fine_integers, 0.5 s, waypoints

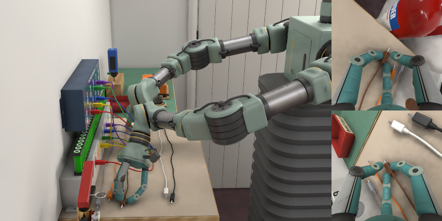R 627 -217 19, 9 -66 -74, -10 74 -67, 19, tips 0 -17 147, 15 9 147, -16 9 147. L 645 273 19, 27 61 -75, 30 68 67, 19, tips 0 17 147, 15 -9 147, -16 -9 147. Base. Camera 549 1194 635, -2 -93 -37, -100 2 0
62729,-21687,1934,-1938,28836,-11057,1860,0,-1650,14713,1470,866,14693,-1595,904,14660,64517,27348,1905,5812,27468,10489,1899,0,1681,14677,1545,-871,14664,-1576,-858,14665,0,0,0

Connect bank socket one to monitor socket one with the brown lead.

62786,-21792,1579,-1936,28834,-11067,885,0,-1046,14680,982,592,14676,-1123,642,14688,64563,27556,1498,5804,27455,10506,0,0,747,14251,254,-108,14039,-189,-145,14042,8,2,2
